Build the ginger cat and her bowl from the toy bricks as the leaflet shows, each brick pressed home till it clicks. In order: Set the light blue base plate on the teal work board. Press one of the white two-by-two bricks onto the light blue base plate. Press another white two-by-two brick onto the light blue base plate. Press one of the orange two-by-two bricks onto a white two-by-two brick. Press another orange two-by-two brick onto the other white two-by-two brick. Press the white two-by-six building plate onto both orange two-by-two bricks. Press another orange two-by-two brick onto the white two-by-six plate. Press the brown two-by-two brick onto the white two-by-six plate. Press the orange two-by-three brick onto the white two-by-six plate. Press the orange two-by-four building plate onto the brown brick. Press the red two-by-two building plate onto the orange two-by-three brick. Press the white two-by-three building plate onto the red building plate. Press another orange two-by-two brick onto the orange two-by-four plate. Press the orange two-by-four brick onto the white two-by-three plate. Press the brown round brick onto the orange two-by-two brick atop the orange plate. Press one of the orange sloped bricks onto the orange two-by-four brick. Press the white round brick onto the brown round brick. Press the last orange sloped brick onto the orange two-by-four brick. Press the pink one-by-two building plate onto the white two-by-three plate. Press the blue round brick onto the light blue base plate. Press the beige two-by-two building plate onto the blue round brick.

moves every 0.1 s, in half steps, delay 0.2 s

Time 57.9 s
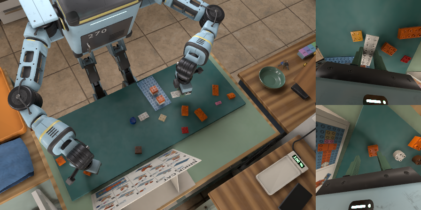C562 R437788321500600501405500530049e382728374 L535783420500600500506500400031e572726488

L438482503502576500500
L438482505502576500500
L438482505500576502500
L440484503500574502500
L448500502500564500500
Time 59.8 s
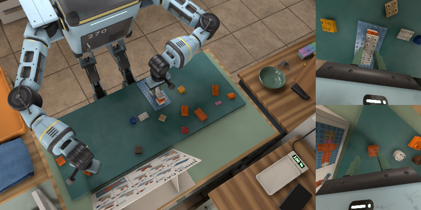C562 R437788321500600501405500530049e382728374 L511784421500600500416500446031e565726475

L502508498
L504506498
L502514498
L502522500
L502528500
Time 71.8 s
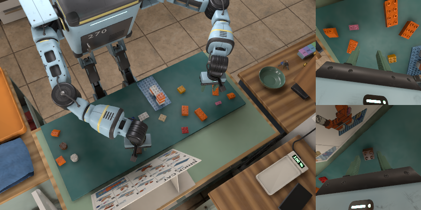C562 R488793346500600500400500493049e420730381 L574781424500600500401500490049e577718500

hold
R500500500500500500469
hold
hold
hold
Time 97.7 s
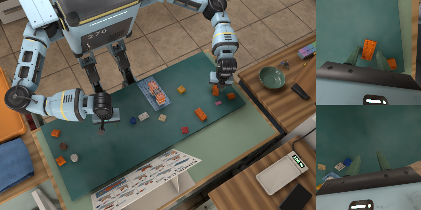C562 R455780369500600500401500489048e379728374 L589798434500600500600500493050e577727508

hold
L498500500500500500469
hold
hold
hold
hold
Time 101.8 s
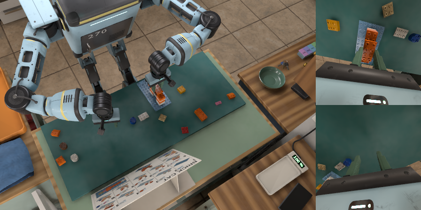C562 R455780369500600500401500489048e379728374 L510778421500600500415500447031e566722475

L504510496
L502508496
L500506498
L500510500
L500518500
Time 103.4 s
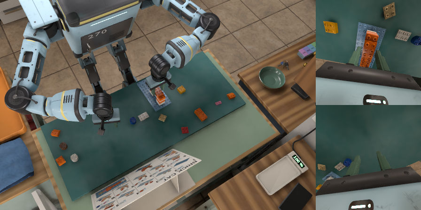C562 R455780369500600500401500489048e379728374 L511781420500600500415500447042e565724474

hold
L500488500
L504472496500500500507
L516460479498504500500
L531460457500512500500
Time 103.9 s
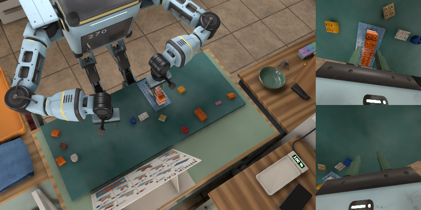C562 R455780369500600500401500489048e379728374 L512776420500600500415500447049e565722474

L547486436500518500500e491480483
L560518419500522500500
L565534413500524500500
L567536412500524500500
L567536412500524500500
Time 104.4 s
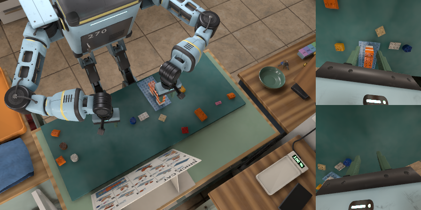C562 R455780369500600500401500489048e379728374 L527777400500600500407500464049e562719469

L565536413500524500500
L556532423498522498500
L549526434498520498500
L538520451498514498500
L523514466498508498500
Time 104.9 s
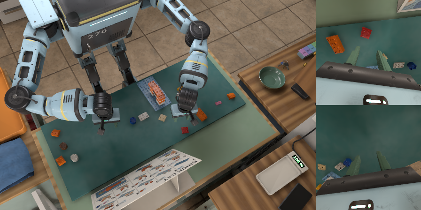C562 R455780369500600500401500489048e379728374 L543785379499600501401500484049e549722456

L511508483
L504502494500502500500
hold
L500500500
hold
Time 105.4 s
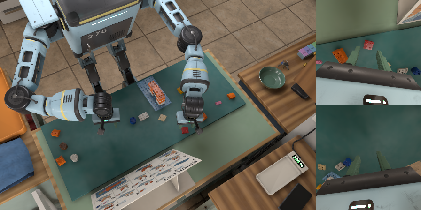C562 R455780369500600500401500489048e379728374 L545787376500600501401500487049e543722452

hold
L500506500496500498500
L500514500490500499500
L500526500482500497500
L500534498478500498500
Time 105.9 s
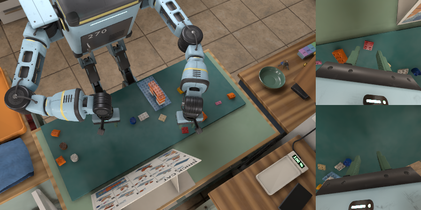C562 R455780369500600500401500489048e379728374 L545789376501600495401500487049e546723454

L500536500482502499500
L500532500488502499500
L500524498
L498516500
L498510500
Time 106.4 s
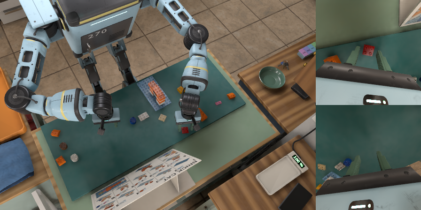C562 R455780369500600500401500489048e379728374 L545797375502599483401500488049e552728460

hold
hold
L500500500500500500470
hold
hold
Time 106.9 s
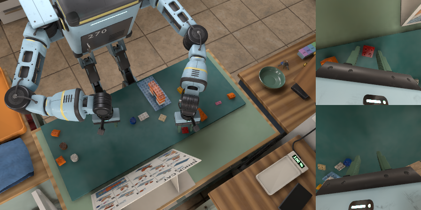C562 R455780369500600500401500489048e379728374 L545798375502599483401500488032e551729460

hold
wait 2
L500486500
L498470504500498500500
L484454521500494500500
L467446545500490500500
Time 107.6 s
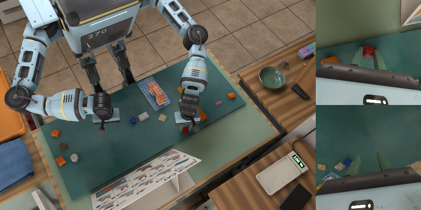C562 R455780369500600500401500489048e379728374 L545794376502599483401500487031e552727460

L453448568500486500500
L440458585500482502500
L435460589500480502500
L435458589502480502500
L435460589502480500500
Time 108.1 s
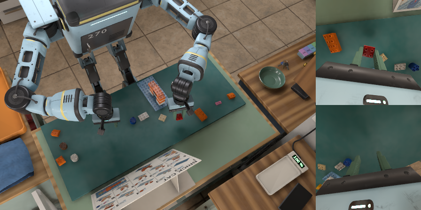C562 R455780369500600500401500489048e379728374 L531781394505598482404500473031e564721472

L435460589502480500500
L435460589502480502500
L435462589502480502500
L438472585502480500500
L446486574502482500500e495492490
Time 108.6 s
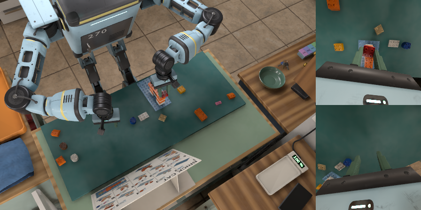C562 R455780369500600500401500489048e379728374 L515771417507598484410500457031e568718477

L462512553502488500500
L478536532502494500500
L489544515
L496534504
L500518500
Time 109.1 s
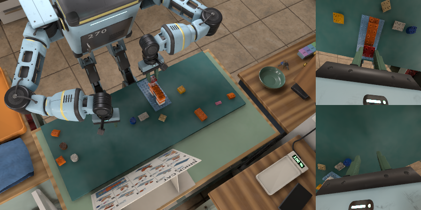C562 R455780369500600500401500489048e379728374 L504774431510599486415500447031e567721475

hold
hold
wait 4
L500502500
L500506500500498500500
L502510500
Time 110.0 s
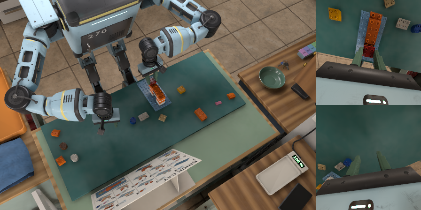C562 R455780369500600500401500489048e379728374 L504777431509599486415500447031e566722476

L502510498
L504510498
L504508496
L502506496
L500506498
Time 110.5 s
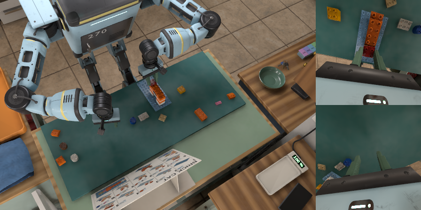C562 R455780369500600500401500489048e379728374 L505780431510599486416500446031e566723476

L500512500
L500518500
L500522500
L500524500
L500526500
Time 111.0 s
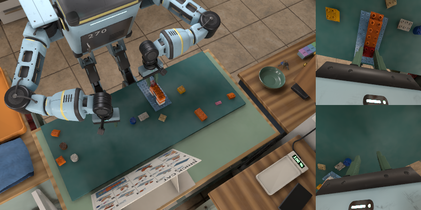C562 R455780369500600500401500489048e379728374 L505780431510598485416500446031e566724476

hold
hold
L500526500502500504500
L500526500506500504500
hold
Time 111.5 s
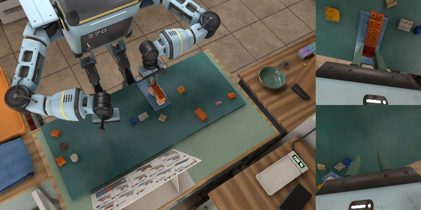C562 R455780369500600500401500489048e379728374 L505781431509598485416500446031e566724476

L500526500
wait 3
L500514500
L500504500504500502511
L500502500
hold
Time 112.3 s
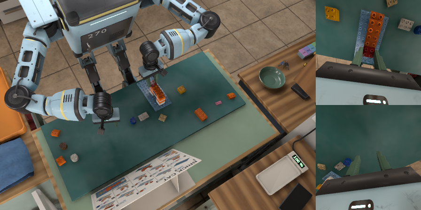C562 R455780369500600500401500489048e379728374 L505781431509599488416501446039e566724476

hold
hold
L500500500
hold
hold
R509504507500508500500 L500488500
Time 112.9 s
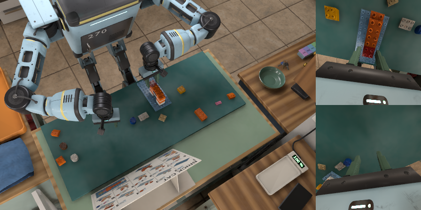C562 R455780369500600500401500489048e379728374 L505781430508599488416501446042e566724476

R521506514500520500500 L504472500500498500539
R542508525502534500500 L526458498500488502500
R559512535502548502500 L552452496502478502500
R574516544500560502500 L580474492504468504500
R580518548500568500500 L602502490504458504500
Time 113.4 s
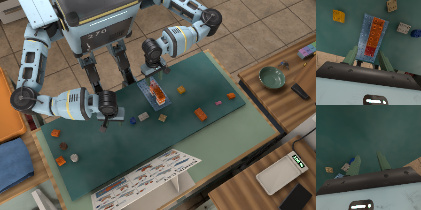C562 R466782376500600501402500520048e388731374 L512772430508599490423500437080e569719480

R582518552500570500500 L613516489504452504500
R582518550500570500500 L613518487504452506500
R576518546500564500500 L612520489504452506500
R565514541500556500500 L612520489502452506500e513496539
R546508528500540500500 L611518487500454504500
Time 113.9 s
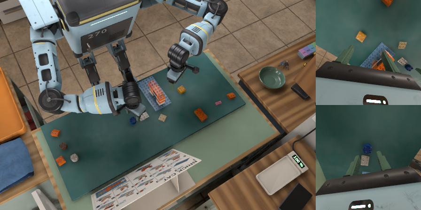C562 R488787389500600500433500574048e410737379 L543776427505600498459500409081e576720495

R527506516500524500500 L609516487502454504500
R513504507500512498500 L599516488502458506500
L587514489500462504500
L562510493498474502500
L536506497498484500500
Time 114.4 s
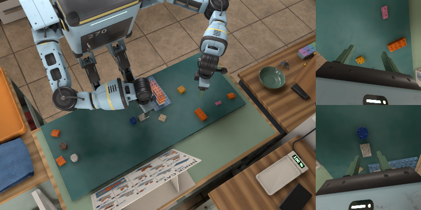C562 R493788392500600500447500585048e417739383 L571780424500600501497501400081e577720500

L516504499
hold
hold
hold
R500506498
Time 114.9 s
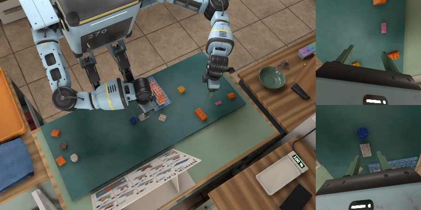C562 R493788392500600500446500584048e417739383 L574781424500600500502500400081e577720501

R498512494
R495520490500504502500
R495528486500506500500
R497532488
R498530494500502500500
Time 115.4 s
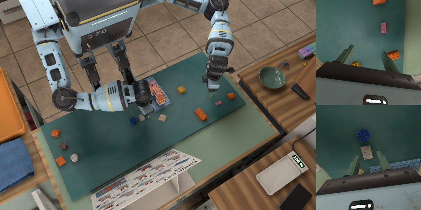C562 R492793390500600500448500586048e416741383 L574781424500600500502500400081e577720501

R500522498
R500514500
R500506500
R500502500
R500500500500500500470
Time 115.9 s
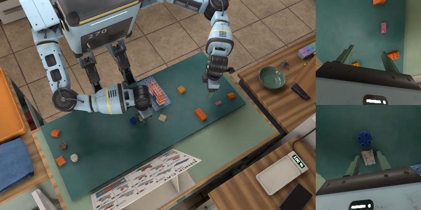C562 R492798389500600500449500586048e416743384 L574781424500600500502500400081e577720501

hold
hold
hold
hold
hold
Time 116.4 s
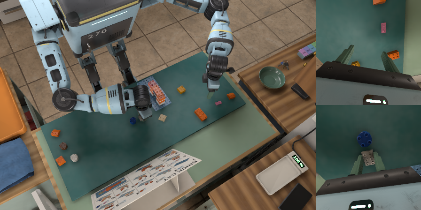C562 R492798389500600500449500586031e416743384 L574781424500600500502500400081e577720501

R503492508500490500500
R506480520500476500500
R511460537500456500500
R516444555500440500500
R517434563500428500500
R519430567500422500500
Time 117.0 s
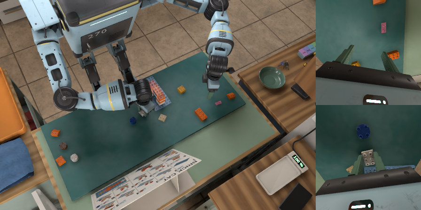C562 R495788399500600500420500560031e419739383 L574781424500600500502500400081e577720501

R519428567500422500500
R519430569500422500500
R519430569500420498500
R519436567500422500500e543440513
R517460563502428500500e539452515
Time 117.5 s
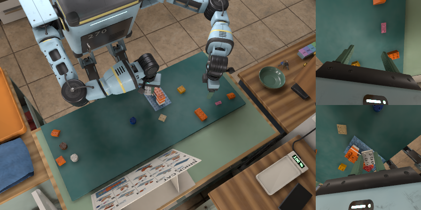C562 R500770416500600500400500496031e431727385 L574781424500600500502500400081e577720500

R516492555502438500500
R511526537500458500500
R506546520500478498500
R503548508
R500536502500498500500
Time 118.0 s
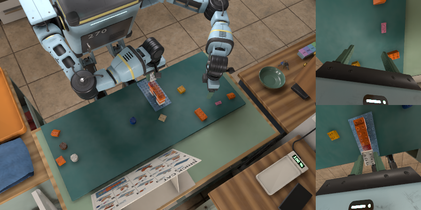C562 R504772429500600500414500449031e438723389 L574781424500600500502500400081e577720500

R500520500
hold
hold
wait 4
R502506500502500502500
R502510498
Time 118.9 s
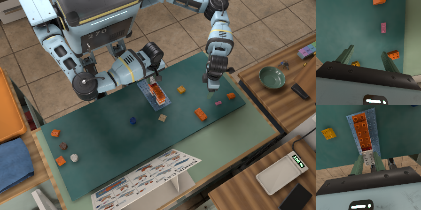C562 R504775429500600500414500448031e438726390 L574781424500600500502500400081e577720501

R502512498
R504510496
hold
R502506498
R502512498
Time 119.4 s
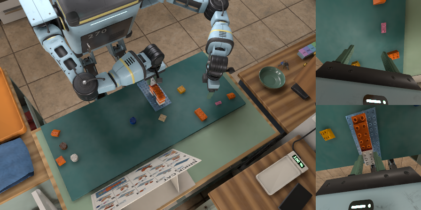C562 R504778428499600501414500448031e438727390 L574781424500600500502500400081e577720501

R500516498
R500522498
R500522498
R500522498
R500522498
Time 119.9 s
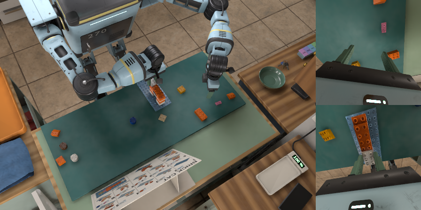C562 R505779428499600501414500448031e438727390 L574781424501600500502500400081e577720500

hold
hold
R500512498
R500502498500500502511
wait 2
L500498500
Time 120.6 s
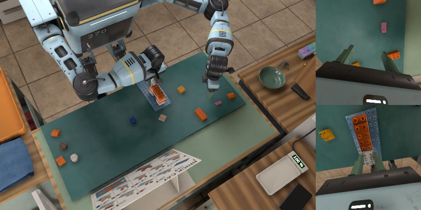C562 R505779428499600501414499448042e438727390 L574781424500600500502500400081e577720500

R500498500
R500498500
hold
hold
R500486500
R496472496500502500507
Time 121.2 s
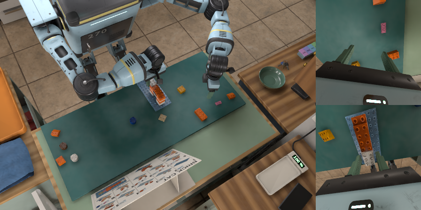C562 R505779428499600501414499448042e438727390 L574780424500600500502500400081e577720500

R480458481500508500500
R463454463500516500500
R441474440500524500500
R424502426500532500500
R418518420500534500500
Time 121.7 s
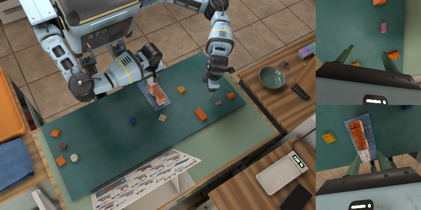C562 R499769422499600501410500456049e430723384 L574780424500600500502500400081e577720500

R418520420500534502500
R418518420500534502500
R418518420500534502500
R418518420500534500500
R419518420500534500500
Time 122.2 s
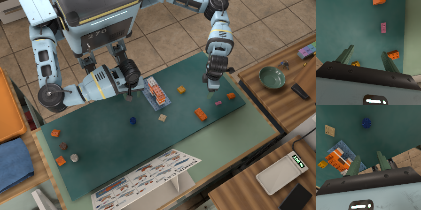C562 R473774397500600501400500491049e401726374 L574781424500600500502500400081e577720501

R419518420500534502500
R418518420500534502500
R418520420498534500500
R419518420498534500500
R419518420500534502500
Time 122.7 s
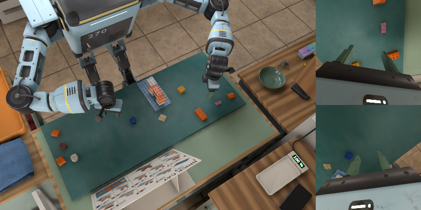C562 R452779377500600501402500521049e373726375 L574781424500600500502500400081e577720501

R419518418500534502500
R417518418500534500500
R418518420498534500500
R418518420498534502500
R419518420500534502500
